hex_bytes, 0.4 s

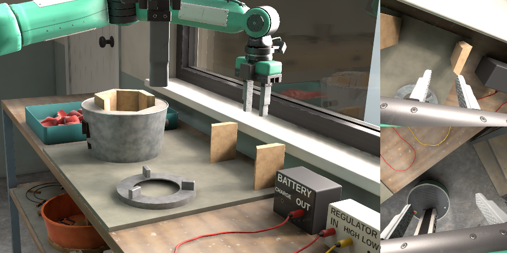R -36 108 637, 0 100 0, 7 0 -100, 110. L 167 303 1222, 0 100 0, 61 0 -79, 44. Base. Camera 507, 1 28 96, 100 -3 0

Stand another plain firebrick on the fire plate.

8018058018008008000008669CBA4A8168039BB9AB800800800
